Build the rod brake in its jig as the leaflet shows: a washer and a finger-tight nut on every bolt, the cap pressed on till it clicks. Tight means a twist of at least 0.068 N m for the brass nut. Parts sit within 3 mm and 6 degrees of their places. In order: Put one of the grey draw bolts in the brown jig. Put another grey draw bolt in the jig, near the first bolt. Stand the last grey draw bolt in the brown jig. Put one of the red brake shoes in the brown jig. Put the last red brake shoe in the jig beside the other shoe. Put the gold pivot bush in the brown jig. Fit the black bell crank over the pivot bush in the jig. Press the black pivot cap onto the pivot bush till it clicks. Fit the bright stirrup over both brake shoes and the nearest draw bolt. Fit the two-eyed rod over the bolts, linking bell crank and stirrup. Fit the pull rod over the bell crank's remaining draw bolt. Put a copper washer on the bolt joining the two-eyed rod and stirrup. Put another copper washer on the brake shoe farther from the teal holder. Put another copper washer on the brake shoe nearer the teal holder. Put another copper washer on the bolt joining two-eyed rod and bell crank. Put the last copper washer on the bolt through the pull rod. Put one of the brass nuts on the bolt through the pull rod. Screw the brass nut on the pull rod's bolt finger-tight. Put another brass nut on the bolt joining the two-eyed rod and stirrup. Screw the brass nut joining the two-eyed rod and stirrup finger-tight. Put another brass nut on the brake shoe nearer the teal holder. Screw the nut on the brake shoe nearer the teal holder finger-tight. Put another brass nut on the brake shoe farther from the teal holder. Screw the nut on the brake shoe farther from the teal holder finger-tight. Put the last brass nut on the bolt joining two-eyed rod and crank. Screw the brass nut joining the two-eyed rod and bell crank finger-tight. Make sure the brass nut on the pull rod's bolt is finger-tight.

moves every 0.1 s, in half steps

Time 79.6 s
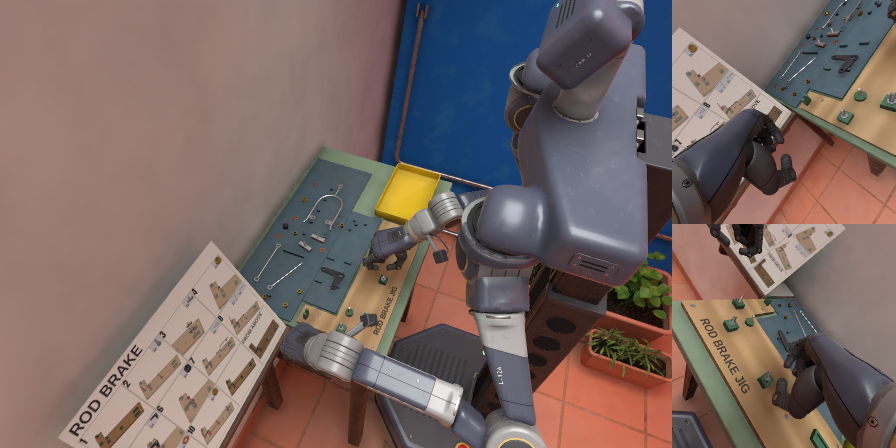C550 R527741415489599499401489490008t517530607i518564608m506544574r490540566l478540559e627715449 L483736355500600500567500425008t518470606i518436608m506457574r490460566l478461560e567690298

R503500501500478500500
R502498499501464497500t500495500
R502498499502452495500
R501498497502442495500t500500499
R499498498502438495500
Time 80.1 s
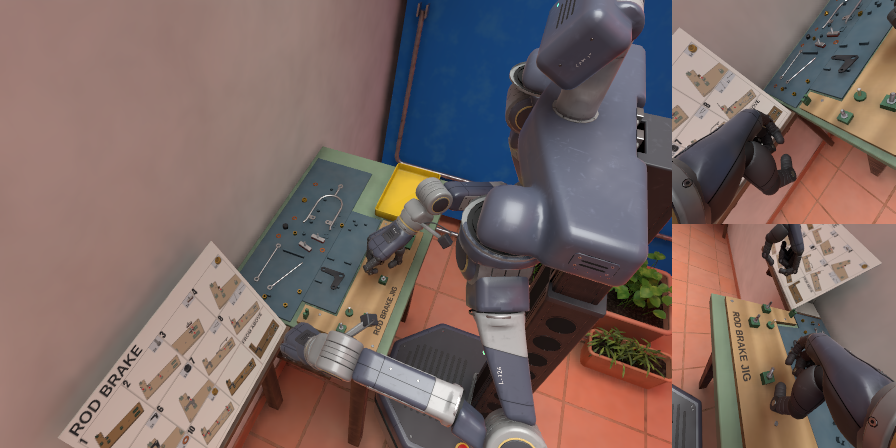C550 R527740414493600497414493450017t517524607i517570607m506544574r490540566l478540559e623717451 L483736355500600500567500425008t518470606i518436608m506457574r490460566l478461560e567690298

R501498497502438495500
R503498497502438495500
R501500497505438496500
R501500497506442498500
R503500497504450498500
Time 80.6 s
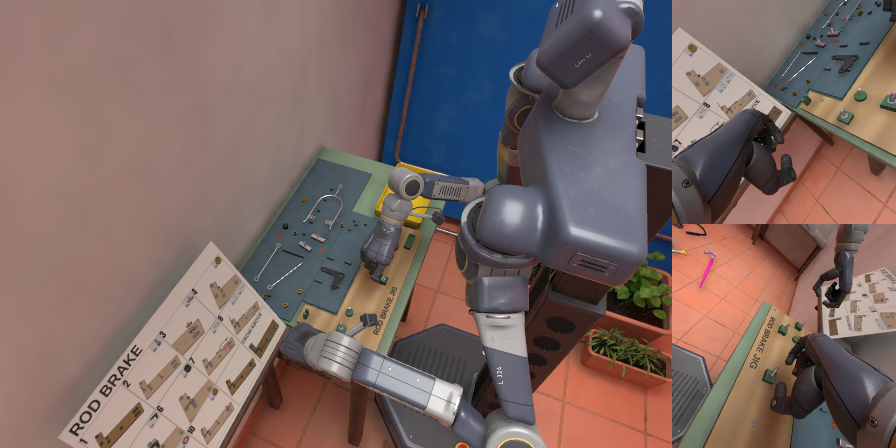C550 R527741413498600499454498411017t517524606i517570607m506544574r490540566l478540559e607720455 L483736355500600500567500425008t518470606i518436608m506457574r490460566l478461560e567690298

R503500497501460497500
R503504497501474497500
R502506495502488499500
R505504496500496500500
hold
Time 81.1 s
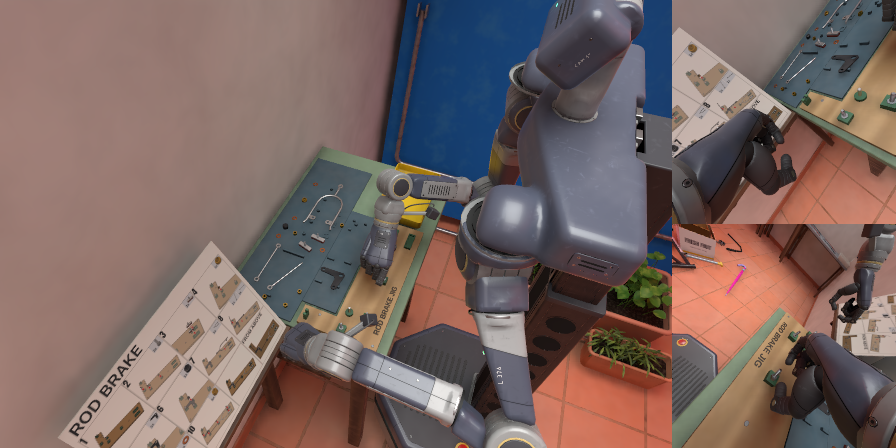C550 R527742412500600500470500405017t517524606i517570607m506544574r490540566l478540559e600720457 L483736355500600500567500425008t518470606i518436608m506457574r490460566l478461560e567690298

R503500501500500500500
hold
hold
hold
R503508501
